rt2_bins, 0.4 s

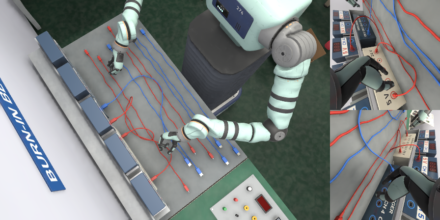R 532 -201 77, 58 -37 -73, 41 90 -13, 13, tips 13 21 104, 13 57 105, 6 37 61. L 540 238 77, 58 42 -70, -49 86 11, 12, tips 13 -22 105, 13 -57 105, 6 -37 62. Base. Camera 607 311 1094, -16 -20 -97, -81 58 1

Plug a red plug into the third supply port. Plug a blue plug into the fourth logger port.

0 99 69 126 127 123 34 213 127 128 128 128 128 128 128 128 128 132 204 125 127 123 218 219 128 128 128 128 128 128 128 128 128 128 128 128
